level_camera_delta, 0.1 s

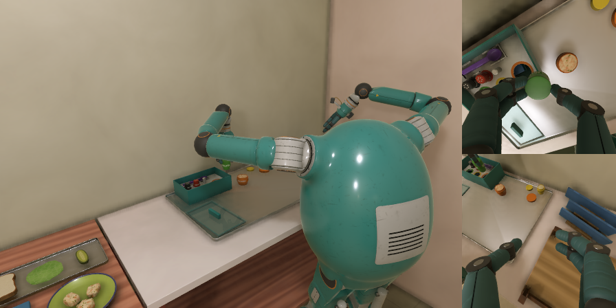R 443 433 1442, -59 77 26, 41 0 91, 53, tips 0 -36 145, 12 34 147, -12 35 147. L -57 537 1358, -1 100 2, 99 1 10, 34, tips 0 26 145, 12 -25 146, -12 -25 146. Base. Camera 689, -2 35 94, 100 6 0

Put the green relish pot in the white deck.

R500500500500500500499t500501500i500500500m500499500 L456500472499500501484t500485495i500513496m500512497
